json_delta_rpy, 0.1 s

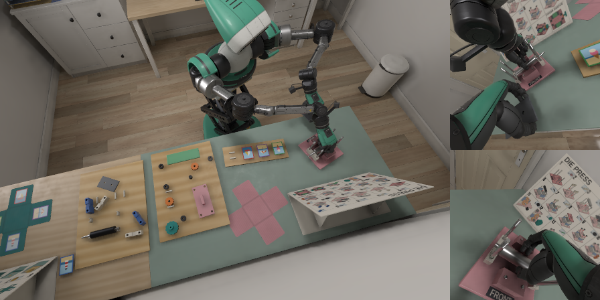R 688 71 52, 4 0 -100, 100 -8 4, 32, tips 15 23 124, 24 70 125, 6 70 125, -10 40 64, -22 39 58. L 519 130 72, 0 0 -100, -100 9 0, 53, tips 15 -11 124, 23 -79 125, 6 -79 125, -10 -43 56, -22 -42 51. Base. Camera 793 -582 1021, -36 24 -90, 61 79 -4

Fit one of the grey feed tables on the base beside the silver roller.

{"right": {"position": {"x": -0.7, "y": -1.1, "z": 12.2}, "middle": {"middle_x": 0.0, "middle_y": -1.0, "middle_z": -0.7}}, "left": {"grip": 0.40}}
